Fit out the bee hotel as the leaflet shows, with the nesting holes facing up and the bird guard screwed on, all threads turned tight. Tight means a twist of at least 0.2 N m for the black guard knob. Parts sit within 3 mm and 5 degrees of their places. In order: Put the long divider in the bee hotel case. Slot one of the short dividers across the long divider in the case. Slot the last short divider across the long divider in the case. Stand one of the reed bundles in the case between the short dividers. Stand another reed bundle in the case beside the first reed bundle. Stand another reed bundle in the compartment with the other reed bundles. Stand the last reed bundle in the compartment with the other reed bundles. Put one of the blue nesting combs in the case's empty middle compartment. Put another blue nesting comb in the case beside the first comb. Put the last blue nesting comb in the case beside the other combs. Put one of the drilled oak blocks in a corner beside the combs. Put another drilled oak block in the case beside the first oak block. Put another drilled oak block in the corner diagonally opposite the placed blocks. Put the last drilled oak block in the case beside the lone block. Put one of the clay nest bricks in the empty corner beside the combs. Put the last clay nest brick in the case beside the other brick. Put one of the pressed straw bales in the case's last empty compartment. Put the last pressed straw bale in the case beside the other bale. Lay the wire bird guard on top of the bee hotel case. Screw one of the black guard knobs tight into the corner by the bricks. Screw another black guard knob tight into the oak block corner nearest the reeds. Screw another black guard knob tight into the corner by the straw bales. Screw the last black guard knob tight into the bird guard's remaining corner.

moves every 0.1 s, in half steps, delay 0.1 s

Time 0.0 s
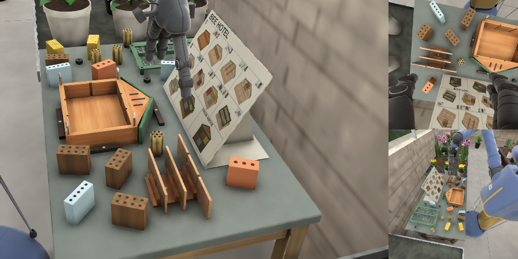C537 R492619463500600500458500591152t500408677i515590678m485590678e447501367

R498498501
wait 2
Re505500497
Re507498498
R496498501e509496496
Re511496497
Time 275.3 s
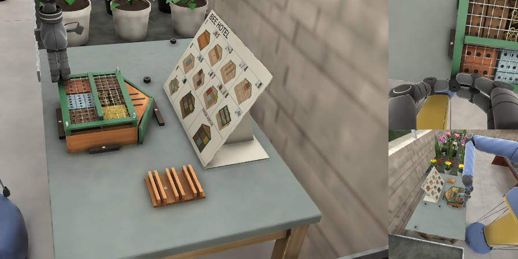C537 R408665532501600501529501404012t500481657i515515659m485516659e451534443

R496496499500596502500i500492496m500492497
R496496499500596502500t500509496i500493497m500493497e493504487
R496496499500596500500t500508496i500494497m500494497
R496496499500594500500t500507496
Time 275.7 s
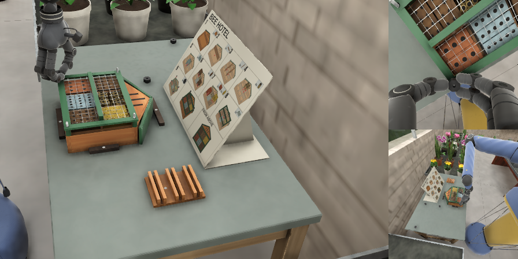C537 R408665532500600501458501409012t500481658i515515659m485515660e450535442

R496498499500594500500t500507496m500495497e494508483
R496498499500594500500i500495497
R496496499500594500500t500507497m500495498e495504487
R496496499500596502500
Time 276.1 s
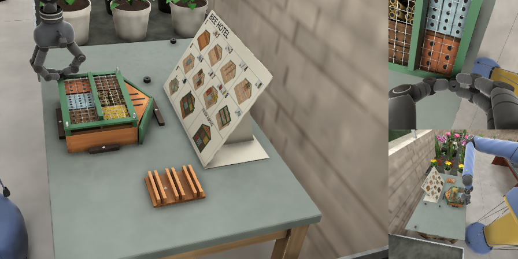C537 R408665532501600502409501458013t500480658i515515659m485515659e450537440

R494496501500594502500e493508485
R494496499500594500500
R494496501500596500500e496504489
R494498501500594500500
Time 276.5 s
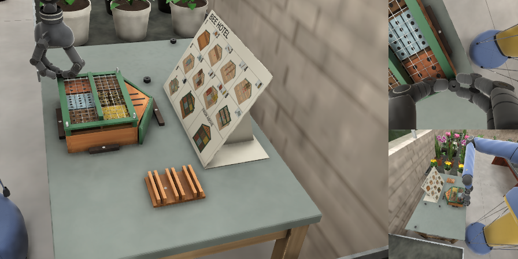C537 R408665531501600502404500528013t500480658i515515659m485516660e449538439

R494498501500596500500e496506491
R494496501500596500500
R494496501500594502500e495502487
R494496501500594502500
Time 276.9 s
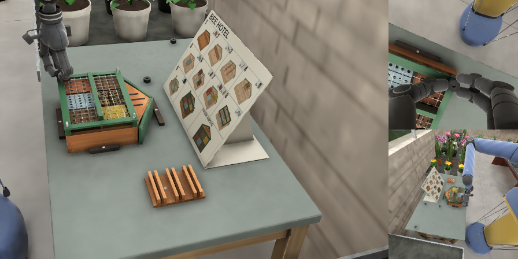C537 R408665531501600502446499584013t500480658i515515659m485516660e449539438

R494496501500594500500
R494496501500594500500e495506487
R494496501500596500500
R496496501500596500500
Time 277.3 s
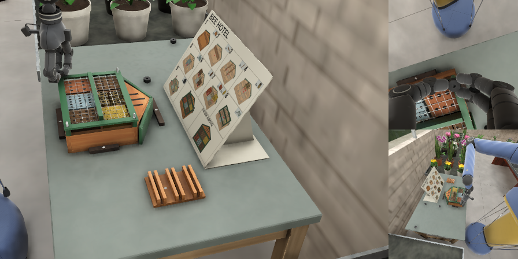C537 R408665531501600502514498599013t500480658i515515659m485516660e448541438

R496496501500596500500e496504489
R496496501500594502500
R497496503500596502500e496502489
R496496501500574500500
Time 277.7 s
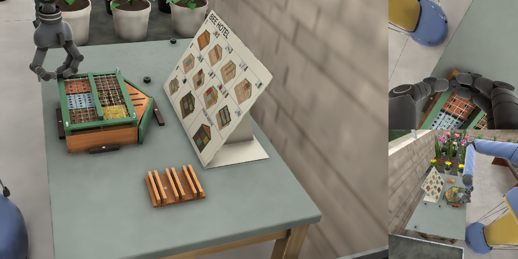C537 R407665531500600502576499565013t500481658i515515660m485516660e448542437

R496496501500534498500
Ri500495498
R496496501500500500500t500505497i500496498m500495497
Rt500504498i500497499m500496498
R496496501500498500500t500502499i500498499m500498499
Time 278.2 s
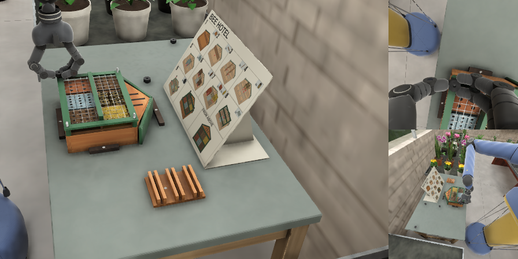C537 R407665531501600501589499545013t500481658i515515660m485516660e448543438

R496496501500494500500t500501500i500499500m500499500
R498494500500482500500t500498500i500501500m500501500
R498496500500466500500t500497500i500502500m500502500
R498496500500444498500t500496499i500504499m500504499e498494492
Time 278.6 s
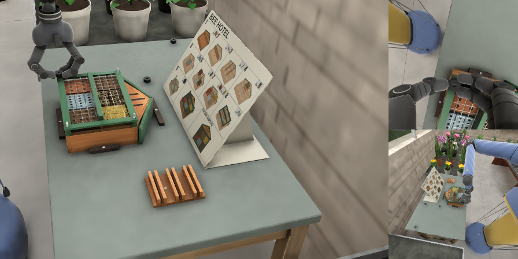C537 R407665531501600501585499553016t500479659i515517661m485517661e448542437

R498496500500422498500t500495500i500506499m500507500
R498496500500410498500t500497500i500507499m500507500e498492492
R498498500500406500500i500504500m500504500
R498498502500406500500m500501500e498492492
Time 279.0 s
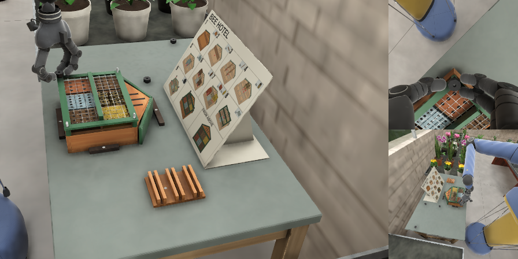C537 R408665531501600502541498591027t500475658i515524660m485524660e448541438

R496498501500408500500
R498498500500406498500
R498498502500408498500e499494496
R498498502500406498500
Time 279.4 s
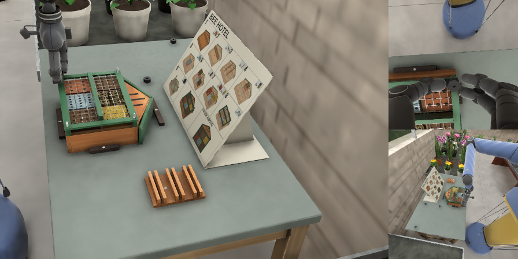C537 R408665531501600502472498596028t500474658i515524660m485524660e448540437

R498496502500404498500e499492496
R498496500500402500500
R498496502500404500500e499490494
R498498502500404498500
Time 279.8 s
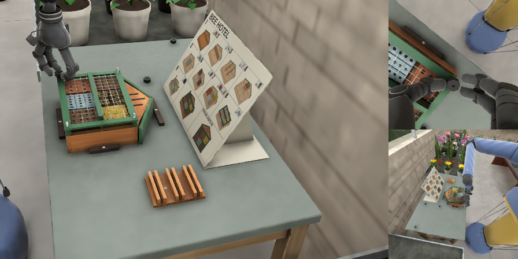C537 R408665531500600502416499554027t500474658i515524660m485524660e449539438

R497498503500402498500
R497498503500402498500e499496496
R497498503500404498500
R497496503500402498500e501490496
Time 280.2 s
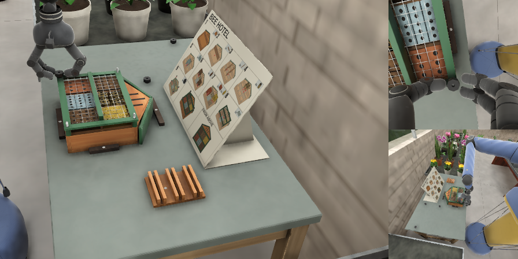C537 R408665532501600502401501483027t500474658i515524660m485524660e449537439

R496496501500404500500
R498496500500402500500e498490498
R496498501500402498500
R497498503500402498500
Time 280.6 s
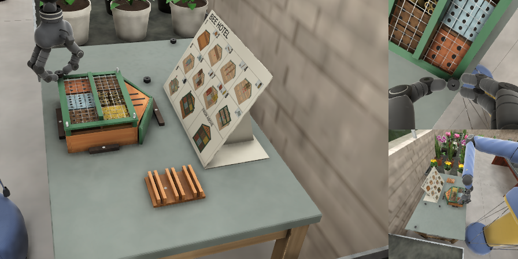C537 R408665532500600502438501422027t500474658i515524660m485524660e450536441

R496498501500404498500e500492498
R496498501500404500500
R496496501500404500500
R496496501500402498500e500492492
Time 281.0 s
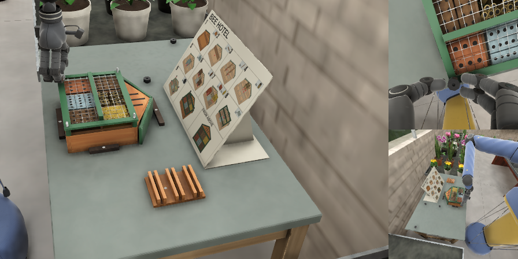C537 R407665532500600501505501400027t500474658i515524660m485524660e451534442

R496498501500402498500
R498498500500402498500e499492496
R496498501500404500500
R496496501500404500500
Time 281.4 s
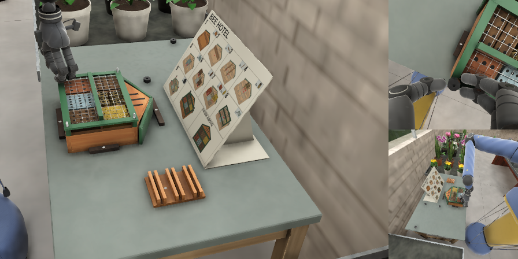C537 R407665531501600501571500430027t500474658i515524660m485524660e451533443

R498496500500404498500e500490492
R498498500500404498500
R496498501500410498500
R496498501500444500500e498494492
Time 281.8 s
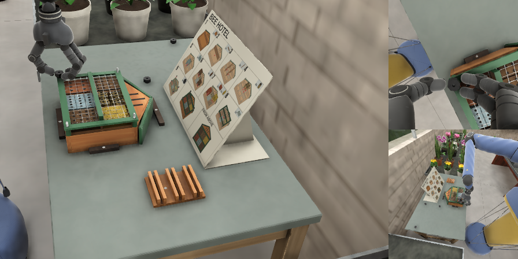C537 R407665532501600502600499494027t500474658i515524660m485524660e452531444

R498498500500478500500
hold
R496496501
hold
hold
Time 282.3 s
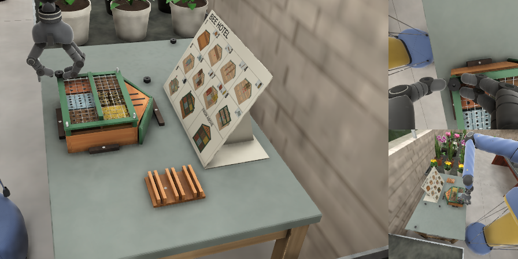C537 R407665531501600502599499511027t500474658i515524660m485524660e452530444

R498498500500502500500t500505500i500492500m500495500
R498500500500506500500i500490500
R496500501500516500500t500505500i500495500m500495500
R497498503500528500500t500498500i500496500m500495500
R498498502500554500500i500501500m500495500
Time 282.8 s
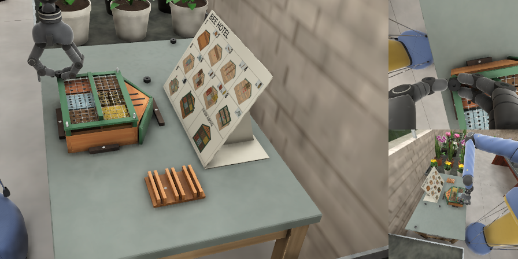C537 R407665531501600502600499506018t500478658i515518660m485520660e452531444

R498498500500580500500t500503498i500495498m500496498e496506489
R496498501500594500500t500511494i500491495m500493495
R497498503500596502500t500515492i500488493m500490493
R496496501500596502500t500512494i500490495m500491495e493506487
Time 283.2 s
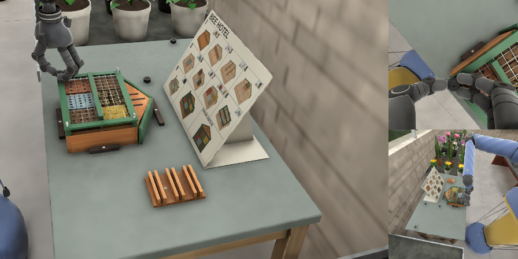C537 R407665532501600502589500454014t500479657i515515659m485516659e451532443

R498496500500594500500t500512495i500489495m500490496
R498496500500594500500i500489496m500491497
R498496500500596500500t500511495i500490496e496504482
R498496500500596500500t500510495m500492496
